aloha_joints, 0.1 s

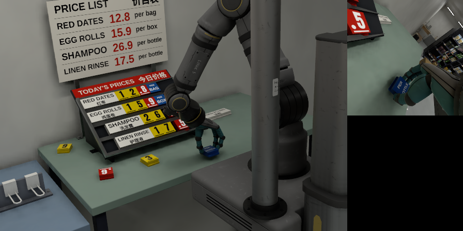R joints -1 19 23 134 130 -58 -27, 339 9 26, 1 0 -100, -2 -100 0, 35, tips 13 15 104, 18 63 105, 3 63 105. Torso joints 512. Base. Camera -640 706 574, 81 -48 -34, -53 -84 -7
[-0.021, 0.336, 0.396, 2.334, 2.276, -1.020, -0.471, 0.44, 0.013, 0.015, 0.104, 0.018, 0.063, 0.105, 0.003, 0.063, 0.105, 0.512, 0.000, 0.000, 0.000]

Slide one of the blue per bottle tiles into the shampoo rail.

[0.021, 0.229, 0.380, 2.304, 2.265, -1.017, -0.533, 0.26, 0.014, 0.029, 0.101, 0.018, 0.053, 0.103, 0.004, 0.057, 0.104, 0.512, 0.000, 0.000, 0.000]
